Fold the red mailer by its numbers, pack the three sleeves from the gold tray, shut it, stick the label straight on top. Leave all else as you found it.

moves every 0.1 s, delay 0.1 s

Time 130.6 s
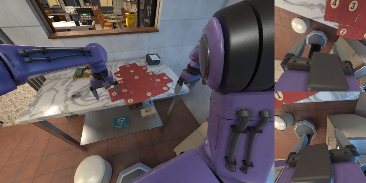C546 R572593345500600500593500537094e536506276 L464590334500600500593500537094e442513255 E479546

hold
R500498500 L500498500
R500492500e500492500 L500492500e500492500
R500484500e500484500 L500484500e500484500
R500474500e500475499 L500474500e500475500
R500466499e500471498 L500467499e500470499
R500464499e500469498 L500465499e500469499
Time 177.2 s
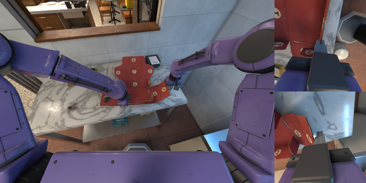C555 R560633351500600500600500507000e568519291 L487636325513597518507518402003e428521291 E500555

R459467497
R456470497
R454474497
R452478497
R450483497
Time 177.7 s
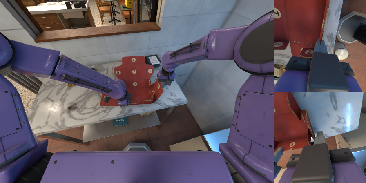C555 R544622350501600500600499507000e560514286 L488636325513597519507518402003e429521291 E500555

R448489497
R447495497 L500500500499500501500
R447502496
R448509496e478512505
R452513496500499501500e486513509 L500501500
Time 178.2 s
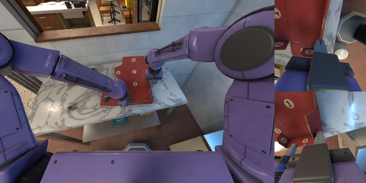C555 R525620348501600500600499507000e550516285 L488636325513597518507517402003e428521291 E500555

R468506495500492502500e501507508
R487496494501484503500e515498503
R504487493501477503500
R513482491501474503500
R515482491500472503500
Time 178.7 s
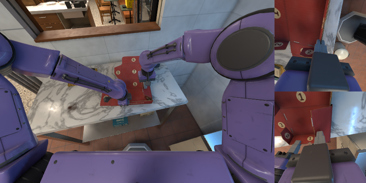C555 R519619346499600501597501525000e554515286 L488636325513597518507517402003e429521291 E500555

R514484490500472503500
R511489489500472503500
R509493488502472502500
R506498487503472501500
R504502486505473500500
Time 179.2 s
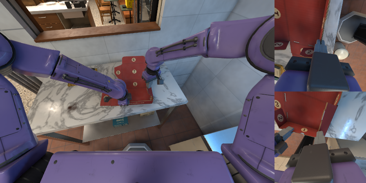C555 R523614342495600501581503558000e564512284 L488636325513597518507517402003e428521291 E500555

R501505486505473500500
R499508485506473500500
R498511484506473500500
R497514483506472500500
R496515483506473500500
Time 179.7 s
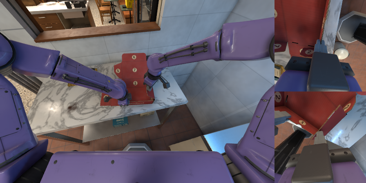C555 R523617337493599507556498583000e569511282 L488636325513597518506517402003e428521291 E500555

R495515483506472500500
R496515483506473500500
R496514483506473500500
R496514483507473500500
R496514483507473500500
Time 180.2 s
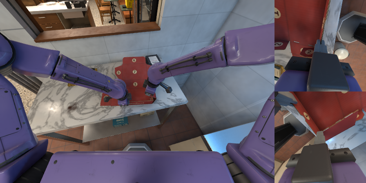C555 R521622331489599513524490597000e572511282 L488636325513597518506517402003e428521291 E500555

R495514483507473500500
R496513484506474500500
R497510488504480500500
hold
hold
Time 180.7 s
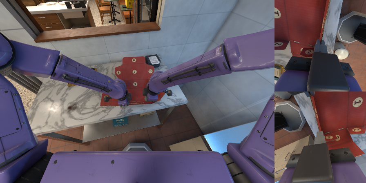C555 R519626326485598516494483598000e573511282 L488636325513597518507517402003e428521291 E500555

R499501500
hold
hold
hold
R500500500500500500530
hold
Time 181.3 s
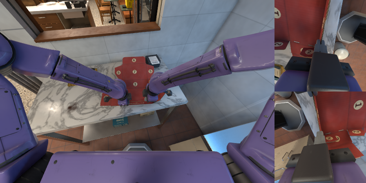C555 R519627325485598516493483598009e573511282 L488636325513597518507517402003e428521291 E500555

hold
hold
R500501500
R499509501
R498518503
R497526504
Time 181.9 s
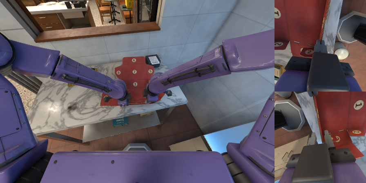C555 R519628326485598516493483598030e571512283 L488636325513597518507517402003e428521291 E500555

R496528504
R497522503
hold
R499506501
hold
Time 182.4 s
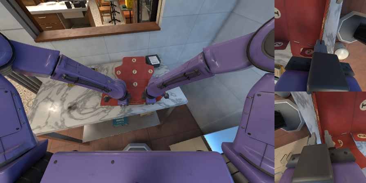C555 R518636327485598516493483598030e566515287 L488636325513597518507517402003e428521291 E500555

hold
R500500500
R500500500500501500470
hold
hold
hold
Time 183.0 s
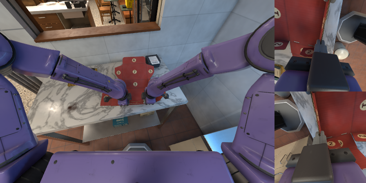C555 R518636327485598516494483598002e565515287 L488636325513597518506517402003e428521291 E500555

hold
hold
L500500500500500501512
hold
hold
hold
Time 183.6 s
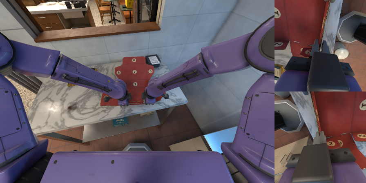C555 R518636327485597516494482598002e565515287 L488636325513598518506517402015e429521291 E500555

L498491498
L493474496500499500500
L488465496498495500500
L482467498495487500500
R500500500500500500500 L477477501493481500500
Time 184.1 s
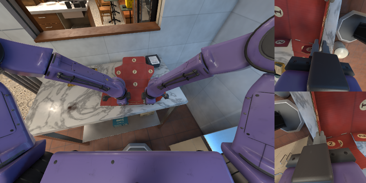C555 R518636327485597516494482598002e565515287 L485628324512598517510516402015e423518286 E500555

R500500500 L474485505491476500500
L472490507491474500500
L471491508491474499500e482501492
Re504502502 L470492508491473499500e483502492
L469492508491473500500e484502493
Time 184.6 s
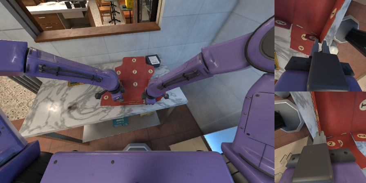C555 R518636327485597517493482598002e565515287 L475624326508599509541505409015e417517282 E500555

L469492508491473500500
L470492508491474500500
L469495509492474500500
L467499510494474501500
L465503512496474501500
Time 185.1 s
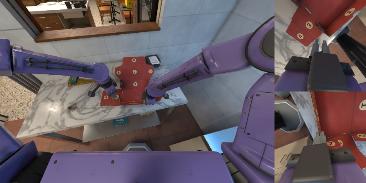C555 R518636327485597517494482598002e566515287 L464621329507600502567496426015e412518279 E500555

L465506513498474502500
R501500500499500501500 L464507513499474502500
R502498500499500505500 L464508513499474502500
R504497500499500508500 L464508513499475502500e497501499
R505496500499500510500 L464507513499475502500e497502500
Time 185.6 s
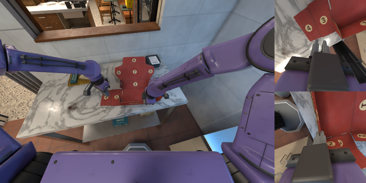C555 R518636327483597516494482598002e569515287 L451623333505600501588496453015e412517278 E500555

R506496500499500511500 L464507513499475503500e497503501
R506496500499500511500 L463508513499474503500e499503502
R505497500499501510500 L464509513499474502500
L466510512499474502500
R502499500 L469515511499476502500
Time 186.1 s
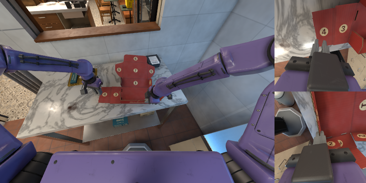C555 R520634327469594516496482598002e581518288 L436627339502600500599498487015e410518279 E500555

L473522510499480502500
L479533508500485502500
L488544506
L499546504
L511539502500499500500
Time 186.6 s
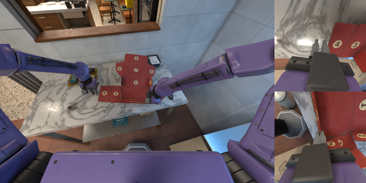C555 R521634327468594516497482598002e582518288 L429639342500600500600500507015e413523286 E500555

R500501500499500498500 L517524501
R498503500500500495500 L518507501
R496504500500500492500 L515494501
R493504499500500491500 L513487500
R491504499500500492500 L511484500e502492494
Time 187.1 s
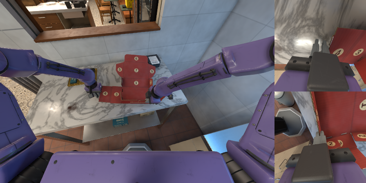C555 R520635327475596516496482598002e575516287 L433643342500600499600500507014e416525289 E500555

R491504499500500492500 L511483499e502491493
R493504500501500493500 L515479500e503489492
L522471501e508485491
L528465502e512483490
L534463502e516482490
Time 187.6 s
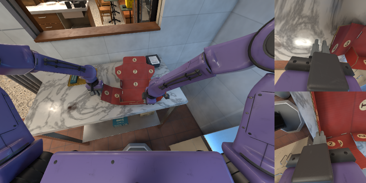C555 R518636327484597517494482598002e566515287 L440634343500600500600500507014e418521286 E500555

L540465502e519484492
L543468502e521486495
L545472503e523489498
L547476503e525492500
L550481503e528495503
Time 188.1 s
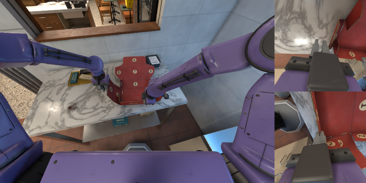C555 R518636327484597517494482598002e565515287 L454624344500600500600500507014e426516285 E500555

L552486503e530498505
L553493503e531501508
L553499503
L552505503
L552512503
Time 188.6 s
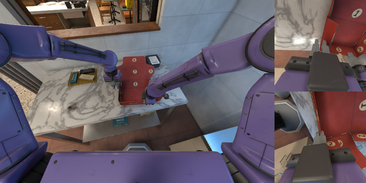C555 R518636327484597517494482598002e566515287 L473619345500600500600500507014e438516288 E500555

L542511504500502499500
R499500500499500499500 L526504505500506498500
R498500500499501499500 L509496506499510498500
L497490507499513497500
R497501500499502499500 L492489508498514497500
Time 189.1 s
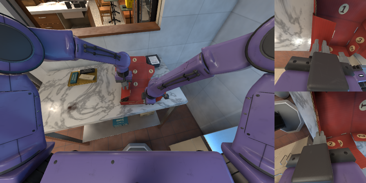C555 R518636327485597517495482598002e565515287 L484621347501600499600499499014e443519291 E500555

L490488509498514497500
R498501500 L491488509498514498500
R499501499499501500500 L491488509498514498500
R499501499499502500500 L491488509498515498500
R498501499 L491489510498515498500
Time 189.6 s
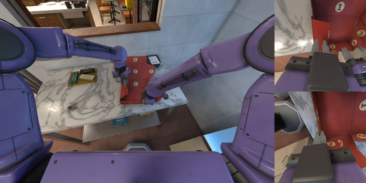C555 R517636327485597517497482598002e564514287 L481617349503600496598496482014e437521292 E500555

R498501499499502500500 L492490511498515498500
R498501500499502500500 L492491511499514498500
R499501500499502500500 L493492511499514498500
R499501500499502500500 L494494511499514497500e488511507
R499501500 L494495511499515497500e489512507
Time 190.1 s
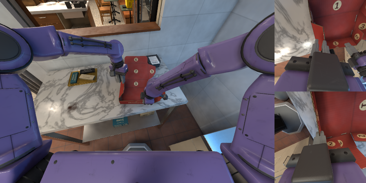C555 R516636327486597518500482598003e563514286 L478613353505600493593493464015e433524294 E500555

R498501500499502500500 L495497511499515497500e490512508
L495497510499515498500e493512507
R498500500500502500500 L496498511499514498500
R499500500500502500500 L496498510499514498500
R499500500500502500500 L497498511499514497500
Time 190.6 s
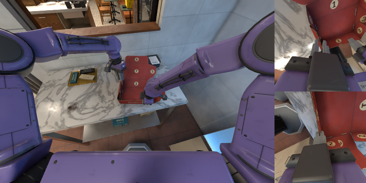C555 R516636327486597518502482598002e561514286 L476611357507599490584489447015e430528297 E500555

R499500500499502500500 L497498509499512498500
L498499506
hold
L500500502500502500500
hold
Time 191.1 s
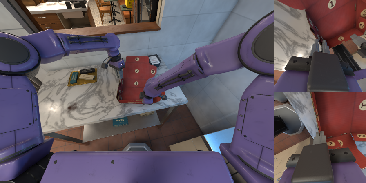C555 R515636327486597518503482598002e561514286 L475611360508599488577487437014e429531298 E500555

hold
L500501500
R500501500 L500501502500502499500
R499501500500502500500 L499500505500506499500
L498500509500510498500
